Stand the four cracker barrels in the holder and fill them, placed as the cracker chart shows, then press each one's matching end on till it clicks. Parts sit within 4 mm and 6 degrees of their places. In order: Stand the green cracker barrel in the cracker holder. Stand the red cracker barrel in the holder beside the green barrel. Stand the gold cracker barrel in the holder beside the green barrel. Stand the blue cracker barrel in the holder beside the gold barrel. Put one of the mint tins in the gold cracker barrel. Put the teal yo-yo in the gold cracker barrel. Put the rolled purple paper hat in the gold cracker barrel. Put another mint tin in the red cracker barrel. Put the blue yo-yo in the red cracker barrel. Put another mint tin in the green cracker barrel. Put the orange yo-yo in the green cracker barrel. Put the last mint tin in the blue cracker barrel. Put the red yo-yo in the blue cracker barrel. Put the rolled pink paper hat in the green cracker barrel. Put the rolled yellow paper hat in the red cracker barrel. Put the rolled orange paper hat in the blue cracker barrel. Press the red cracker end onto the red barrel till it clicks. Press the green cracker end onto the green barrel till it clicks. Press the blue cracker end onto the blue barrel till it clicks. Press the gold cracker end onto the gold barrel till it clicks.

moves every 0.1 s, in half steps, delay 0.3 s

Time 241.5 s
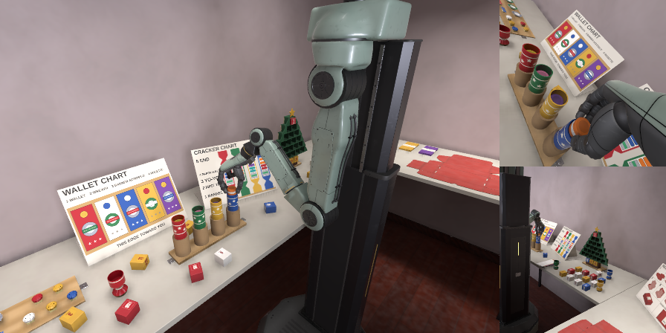C524 R477634487500600500404500529030t519531649i531580650m508580650r486552567e554624428

Rt500499500i500501500m500501500
hold
Ri500501500m500501500
Rt500499500i500501500m500501500
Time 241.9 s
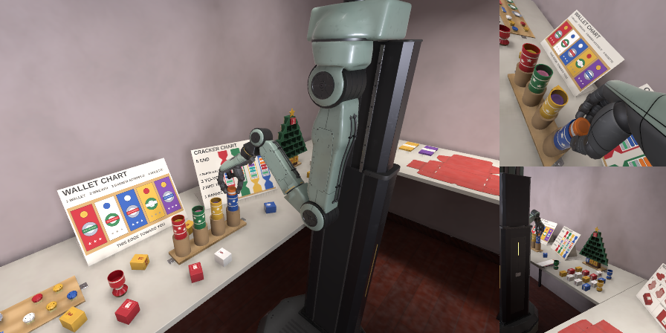C524 R477634487500600500404500529032t519529649i531580650m508580650r486552567e554624428

Rt500497500i500503500m500504500
Rt500493500i500507500m500508500r500498504
Rt500492500i500510500m500513500r501497507
Rt500490500i500511500m500516500r501497508
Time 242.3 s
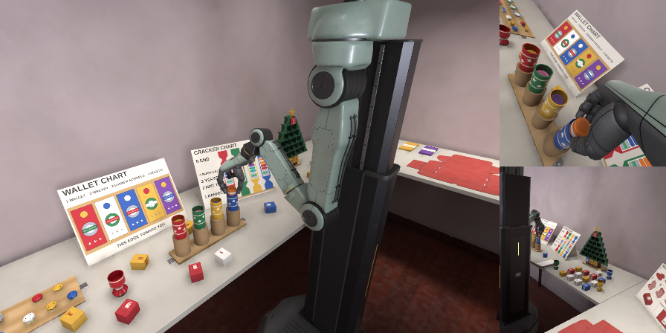C524 R477634487500600500404500529035t519528649i531582650m508582650r486552567e554624428

Rt500494500m500508500r500499507
Rm500501500r500500505
Rr500500503
Rm500498500r500500502
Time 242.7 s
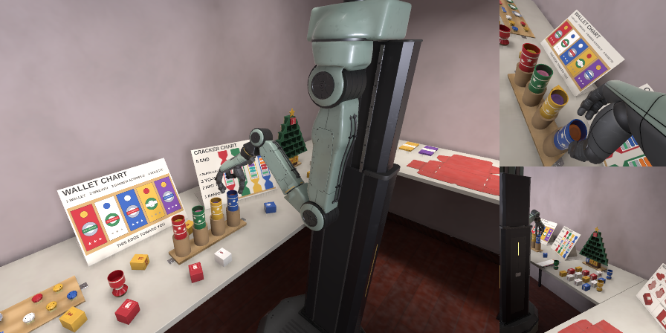C524 R477634487500600500404500529060t519517649i531594650m508598650r487548576e554624428

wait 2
R500496498
R495482493
R485466485500498500500
R462466463500496500500
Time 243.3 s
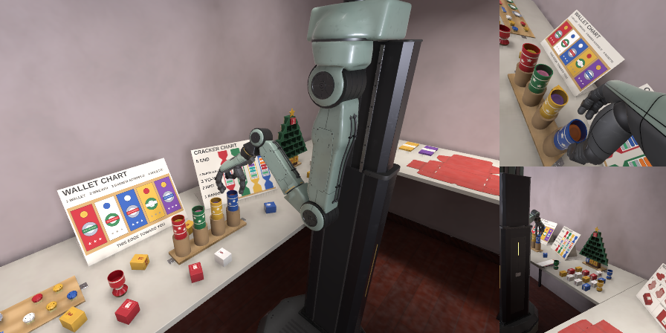C524 R477634487500600500404500529060t519516649i531595650m508596650r486549580e554624428

R441472440500494500500
R430480426500494500500
R426488423500494500500
R424492423498492502500
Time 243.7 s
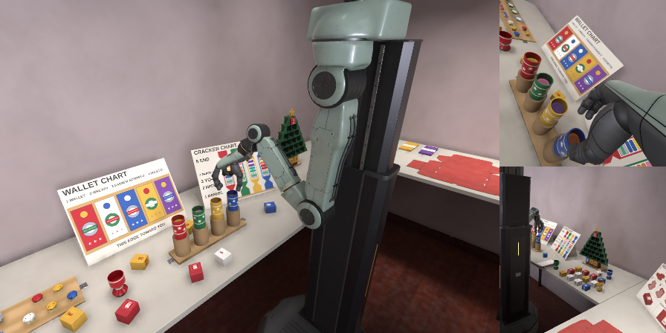C524 R471628481500600500404500527060t519516649i531595650m508596650r486549580e549624431

R424496423498492502500
R424498423498494502500
R423500421498494502500
R423502421498492502500
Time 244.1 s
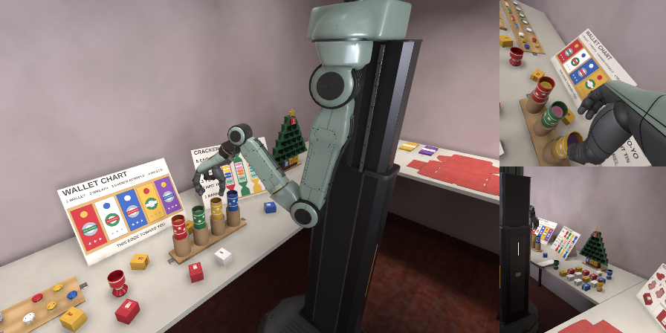C524 R454625465501600500403501522060t519516649i531595650m508596650r486549580e542623433

R423502421500492502500
R424504423500492502500
R424508423498492500500
R424510423498494500500
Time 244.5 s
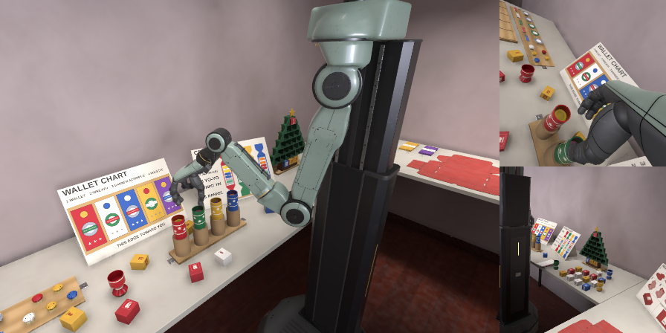C524 R437625447501600501402500517060t519516649i531595650m508596650r486549580e531621431

R424512423498494502500
R426518425498492502500
R426522425498492502500
R426528425498494502500
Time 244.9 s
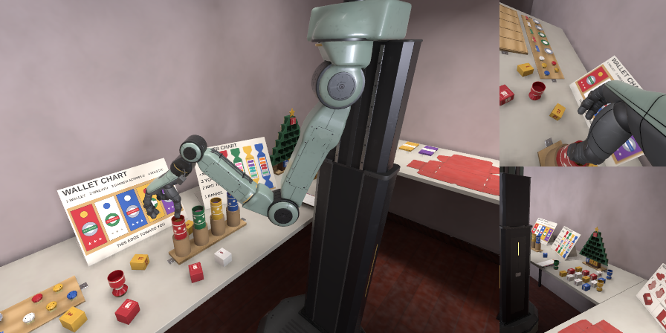C524 R420627430501600501401501512060t519516649i531595650m508596650r486549580e519618427

R427534429500494502500
R431544432500494502500
R437554439499494504500
R452562454
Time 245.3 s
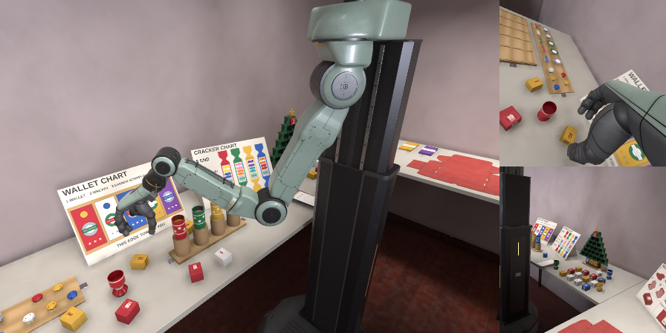C524 R403632414501600500400501507060t519516649i531595650m508596650r486549580e508613422

R467564470498498502500
R483556485498498502500
R493544495
R498526500
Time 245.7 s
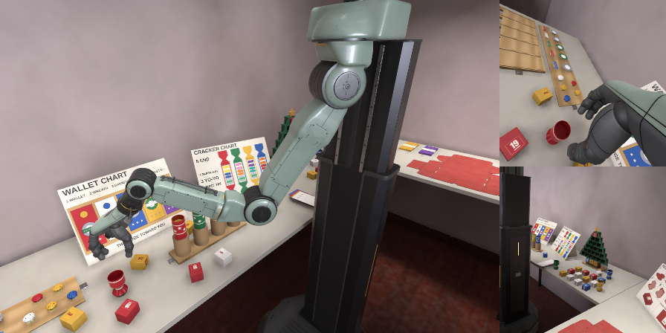C524 R391644402501600501400501503060t519516649i531595650m508596650r486549580e502609418

hold
hold
hold
hold
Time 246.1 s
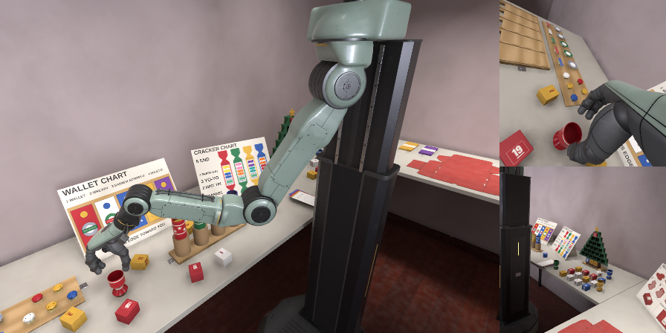C524 R389652400500600500400500503060t519516649i531595650m508596650r486549580e503609418

hold
R500514500
R500530500
R502538502
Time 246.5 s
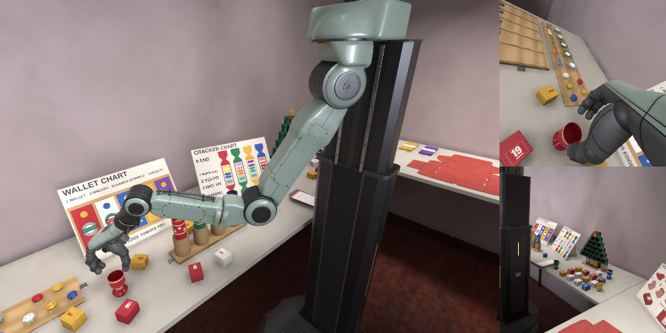C524 R389652400500600500400500503060t519516649i531595650m508596650r486549580e503610418

R500536502
R500532500
R500524500
R502512500
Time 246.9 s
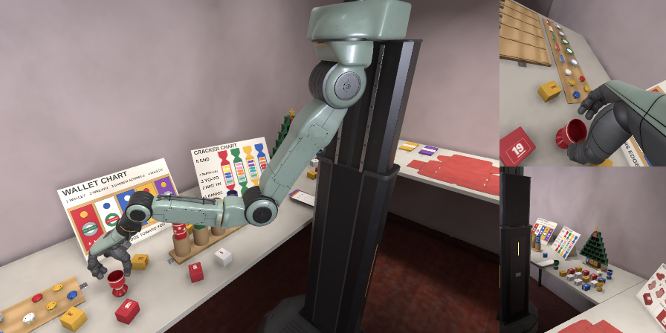C524 R389659401500600500400500503060t519516649i531595650m508596650r486549580e504610418

hold
hold
hold
Rt500503500i500496500m500497500
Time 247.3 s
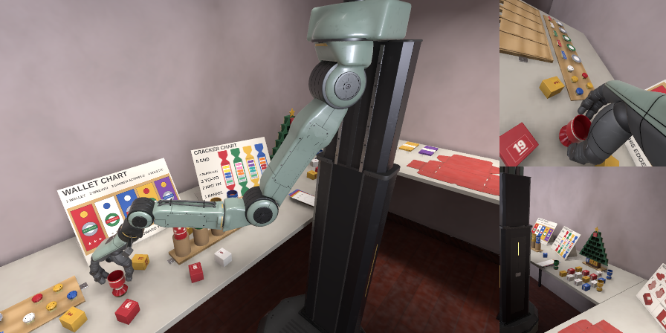C524 R389662400500600500400500503060t519516649i531595650m508596650r486549580e504610418

Rt500505500i500495500m500495500
Rt500505500i500495500m500495500
Rt500504500i500494500m500495500
Rt500504500i500494500m500495500
Rt500504500i500494500m500495500
Rt500505500i500494500m500495500
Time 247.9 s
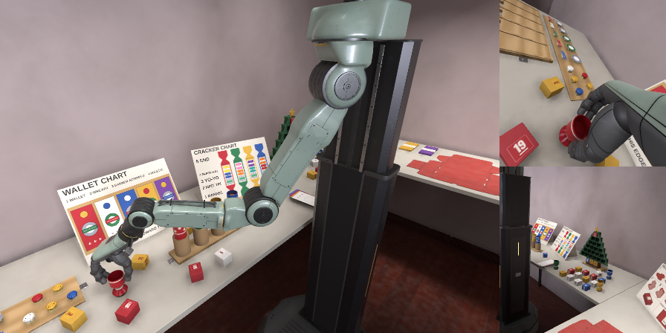C524 R389662400500600500400500503050t519521649i531590650m508591650r486549580e505610418

Rt500500499i500499500m500495500
Rt501505499i499496499m500498499
Rt501517497i499492498m500495498r500500497
Rt502527494i499487497m500491497
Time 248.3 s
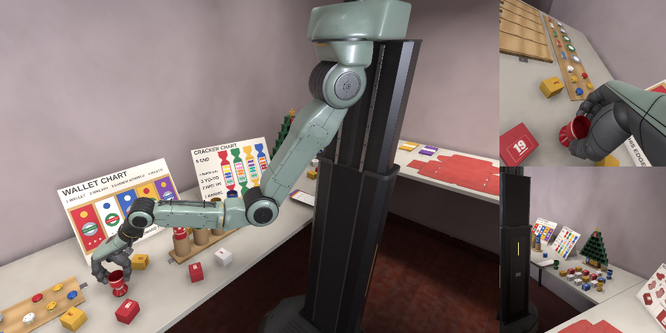C524 R389662400500600500400500503041t519524649i531584651m508585650r486549580e504610418

Rt502529492i498486496m499488496r500500496
R500488500t503528493i498484496m499487496r500500497
R500464500m499486496r500500497
R500436502r500500497
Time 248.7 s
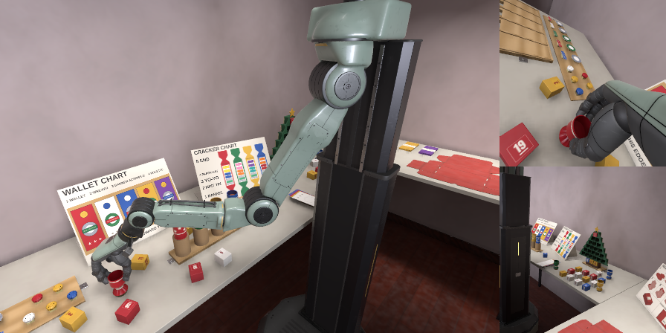C524 R389662400500600500400500503038t519527648i531583650m508584649r486549577e505610418

R503416505r500501497
R509404513m500488496r500501497
R514398520498500498500
R520400529r500501497
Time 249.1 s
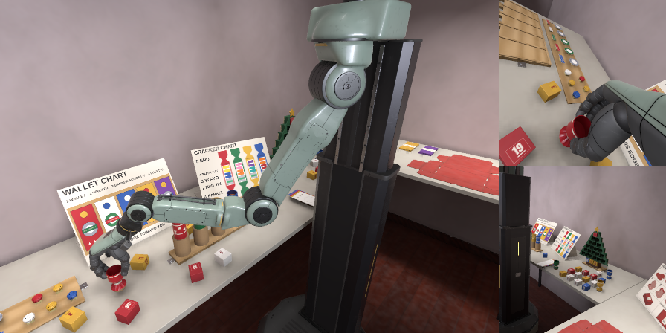C524 R389652401499600500400499503037t519527648i531582650m507583650r486549573e504610418

R526404540498500498500
R536414550496500499500
R544424558493500497500r500501499
R554438567493500497500
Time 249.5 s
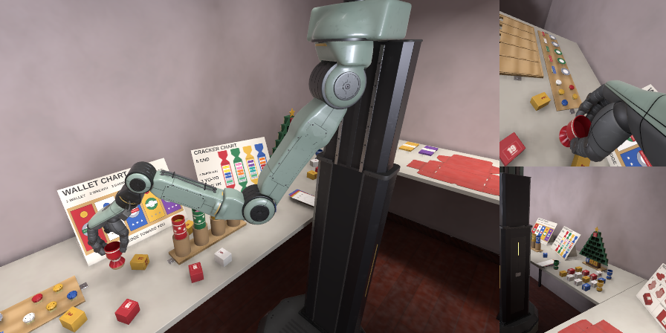C524 R393631406499600499400499503037t519527648i531582650m508583650r486550569e502609420

R560452574493500497500
R567466579493500497500
R571478580493500497500
R573490579491500498500
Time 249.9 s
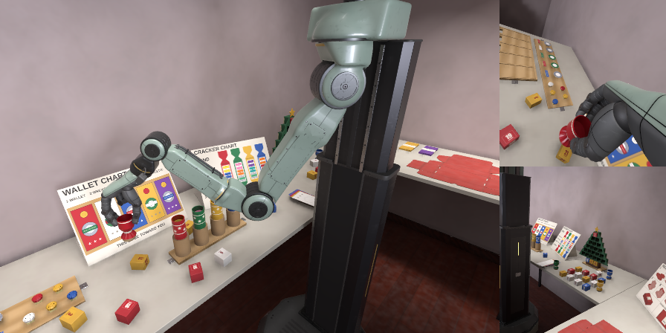C524 R404615418499600494400499503037t519527648i531582650m508583650r486551568e504611427

R572498577491500498500
R569510568493500497500
R558522554495500497500
R538532537
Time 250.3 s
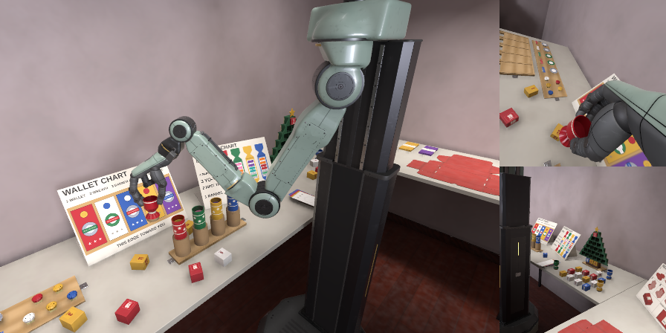C524 R419611435498599488400499503037t519527648i531582650m508583650r486551568e513615435

R518536519498500498500
R507528505t504528493
R502512502500500498500
hold
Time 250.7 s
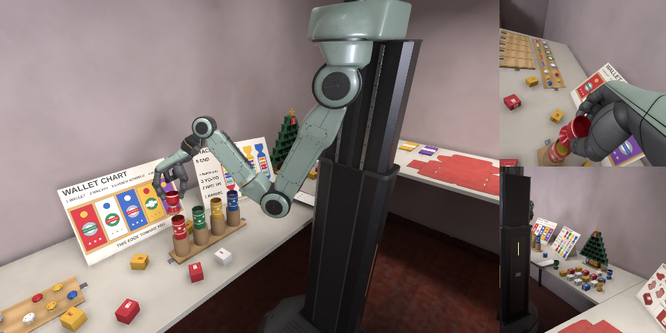C524 R430616445499599485400499503037t519526648i531582650m508583650r486551568e522618438

hold
hold
R502506500502500502500
R504512499
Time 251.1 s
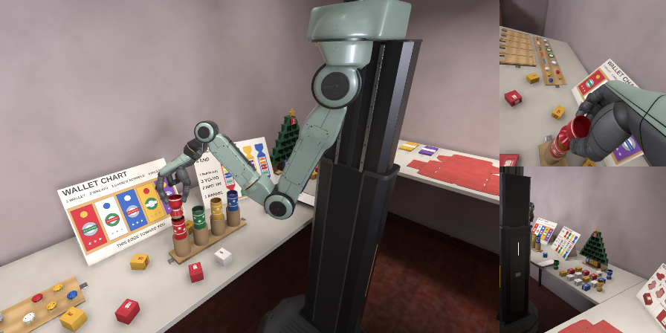C524 R431618445500599484400500503037t519526649i532582650m508583650r486551568e523618437

R502512502
R500508502500500502500
R500506502504500501500
R500502500508500500500
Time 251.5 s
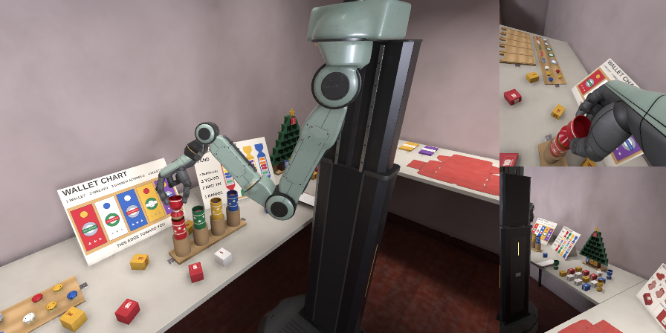C524 R431620445499599485400500503037t519526649i532582650m508583650r486551568e525619437

R500502492512500500500
R501502485516500499500
R499502486516500501500
R500504488515500501500
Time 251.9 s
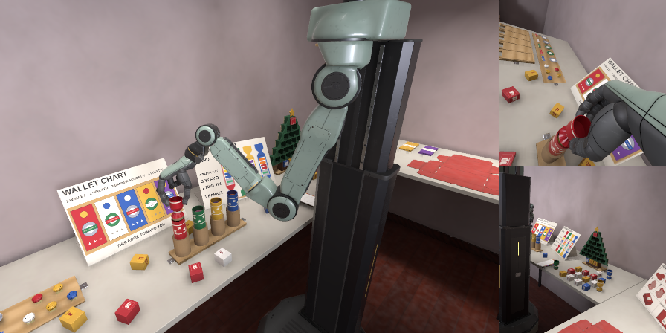C524 R431621446498599489400499503037t519526649i532582650m508583650r486551568e526619435

R500510492508500500500
R500512498
R500516500
R500520500
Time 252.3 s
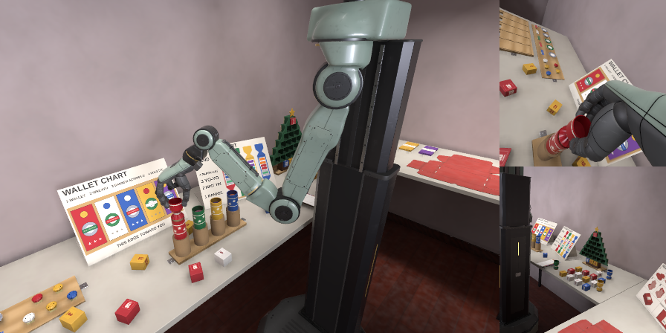C524 R431622443499600500400499503037t519526649i532582650m508583650r486551568e527620433

R502524500
R500528500
R500526500
R500524500
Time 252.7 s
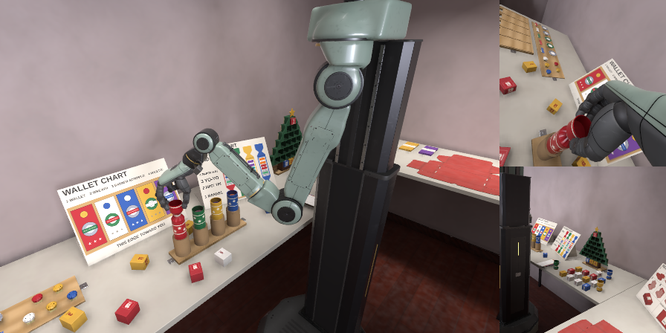C524 R431624443498600501400498503037t519526649i532582650m508583649r486551568e528620432

R500514500
R500502500
R500492500
R500486500
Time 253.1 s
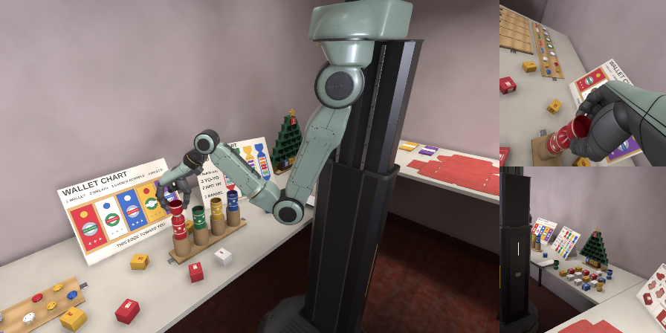C524 R431624443498600501400498503037t519526649i532582650m507583649r486551568e528620432

R502486500
hold
R500498500
hold
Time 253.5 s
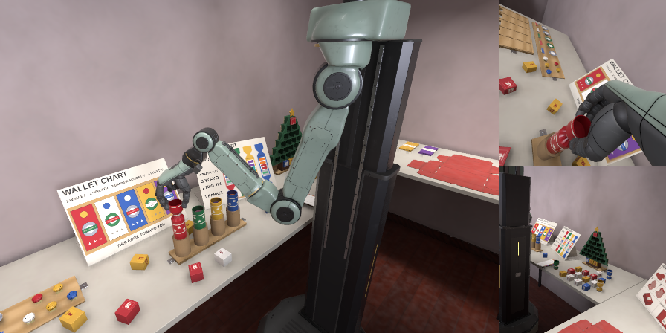C524 R431622443499600501400499503038t519526649i532582650m507583650r486551568e527620433

hold
R500508500
R500514500
R500510500
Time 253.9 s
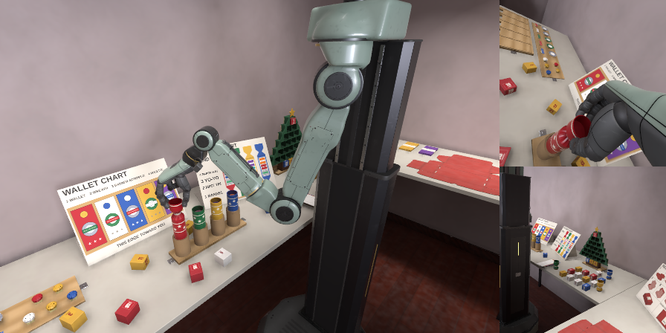C524 R431622443499600501400499503038t519526649i532582650m507583650r486551568e527620433

hold
hold
Rt501515497i499492498m500494498
Rt501500500i500499500m500499500
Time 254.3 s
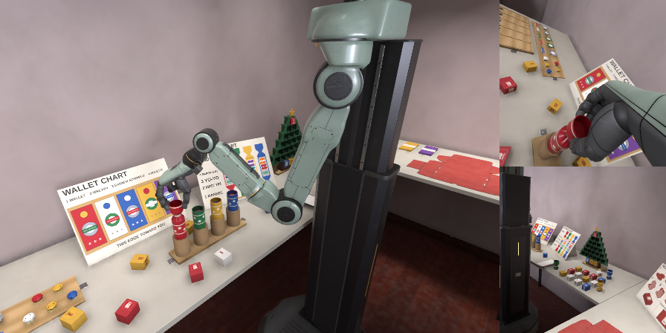C524 R431624443499600500400499503038t519526649i532582650m507583650r486551568e528620433

Rt500499500i500501500m500501500
hold
Rt500501500i500501500m500501500
Rt500499500i500501500m500501500
Rt500496500i500505500m500505500r500500501
Rt500493500i499511500m500510500r500498505
Rt500493500i499511500m500510500r500499506
Rt500496500i499506500m501505500r500499507
Rr500499506
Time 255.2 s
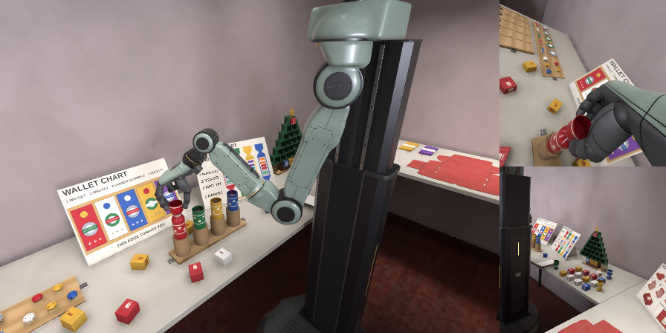C524 R431624443499600500400499503048t519521649i532588650m508589650r486551568e528620433

Rt501500500r500498505
Rr500499503
hold
hold
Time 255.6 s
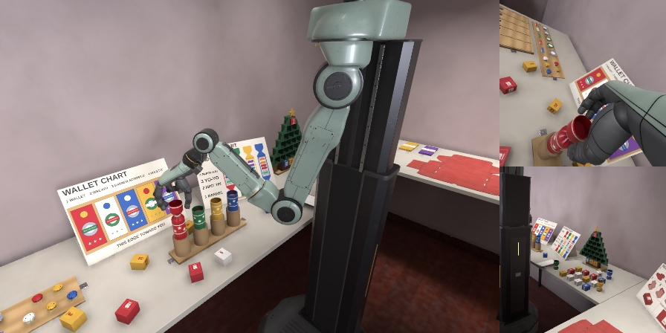C524 R431624443499600500400499503061t519516649i531596650m508596650r486549577e528620433

hold
R500490500
R500474500
R498462500
R494456501500498500500
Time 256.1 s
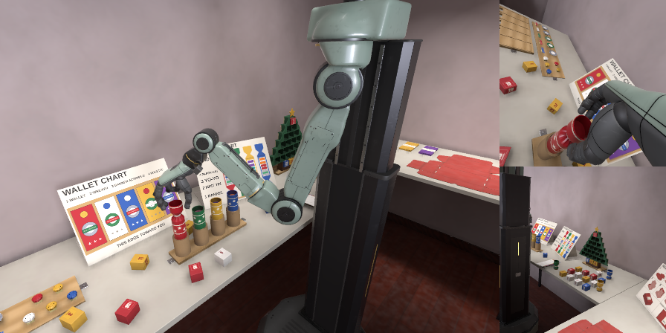C524 R431623443499600501400499503061t520516649i531596650m508596650r486548579e527620433

R482458504500492498500
R467470507500488498500
R455482509500486498500
R453492509500486498500
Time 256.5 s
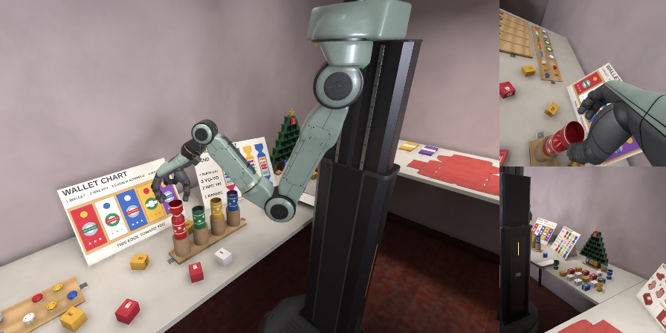C524 R429614444499600500400499500061t520516649i531596650m508596650r486548579e520617435

R465498507500488498500
hold
hold
hold
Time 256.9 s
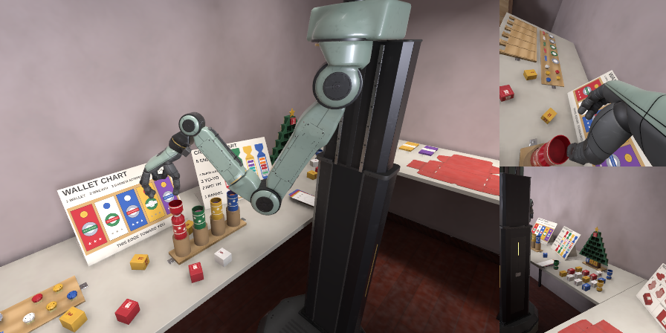C524 R420612446501600500401501490061t520516649i531596650m508596650r486548579e510613438

hold
B499500498
B495500493
B489500485
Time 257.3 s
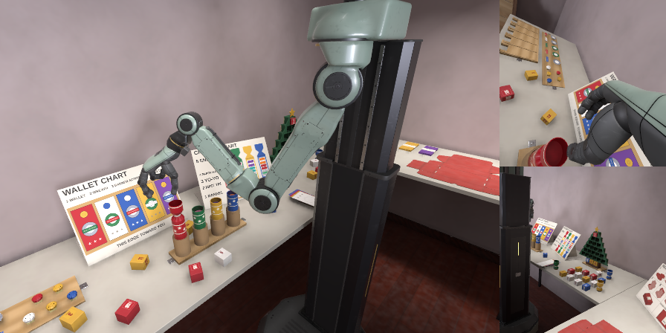C524 R420612446500600500401500490061t520516649i531596650m508596650r486548579e510613438

R502498502 B483500477
R503496505 B478501470
B473501463
B468501457
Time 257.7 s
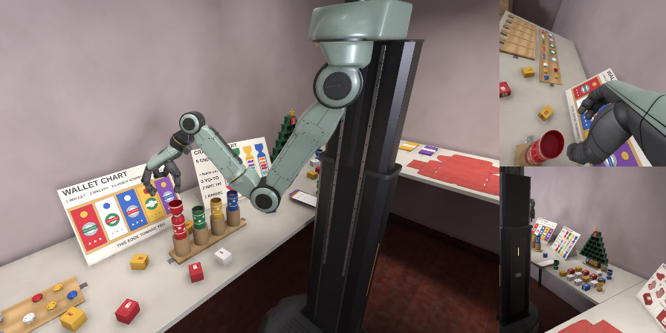C524 R423612454501600500400501493061t520516649i531596650m508596650r486548579e513613443

B464502451
R502500502 B460502446
B456502444
B454503440
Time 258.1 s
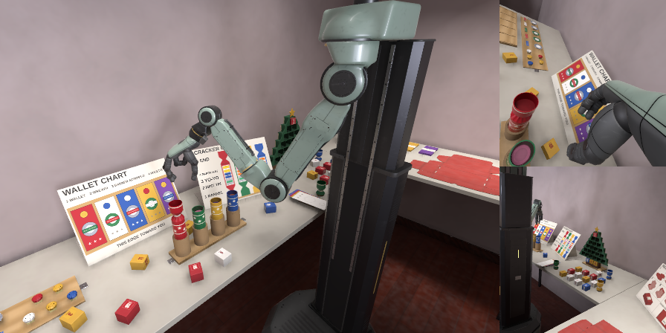C524 R437612482501600500400501507061t520516649i531596650m508596650r486548579e524613460

B452503435
R502498500 B451503436
R502498500 B450503435
B450503434
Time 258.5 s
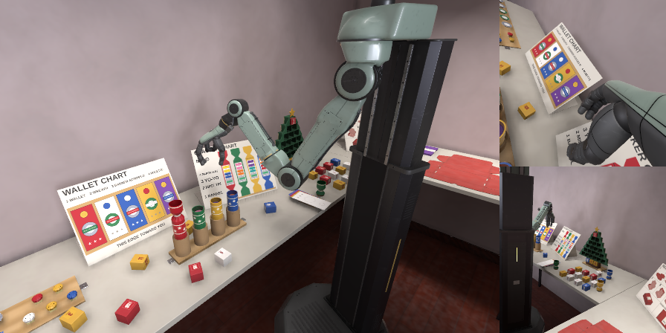C524 R463612519501600500403501525061t520516649i531596650m508596650r486548579e545613480

B451503435
B452503437
B453503439
B456503443
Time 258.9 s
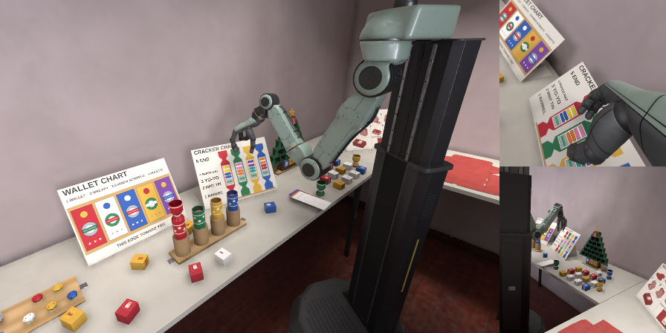C524 R499612553500600500410501544061t520516649i531596650m508596650r486548579e571613498

B460502448
B464502453
B468502458
B472502464
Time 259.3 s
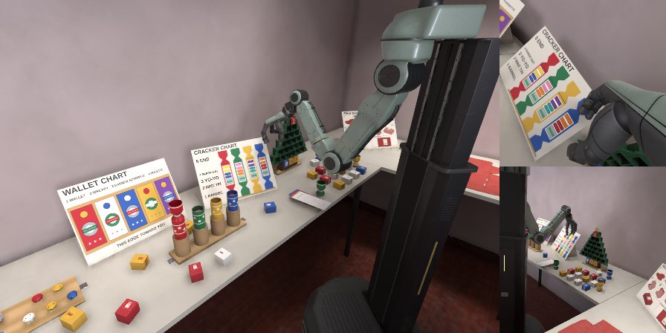C524 R536611576500600500420500559061t520516649i531596650m508596650r486548579e596613509

R498500498 B477501472
B483501479
R495500497 B489501485
R493502497 B494501492
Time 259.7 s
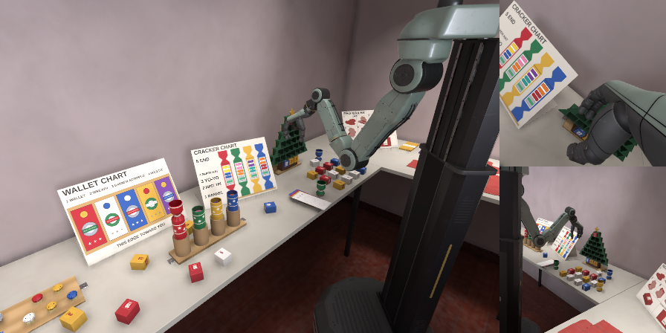C524 R561611587500600500427500568061t520516649i531596650m508596650r486548579e614613513

hold
hold
hold
hold
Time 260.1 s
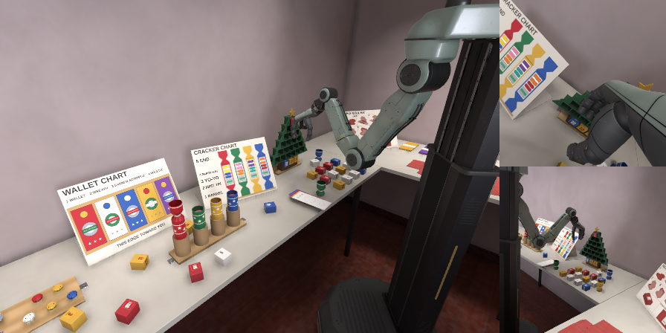C524 R567612588500600500429500570061t520516649i531596650m508596650r486548579e618613514

R512500479511492506500 B500500500
R524502458521482512500
R534502444523476514500
R537506440522472510500
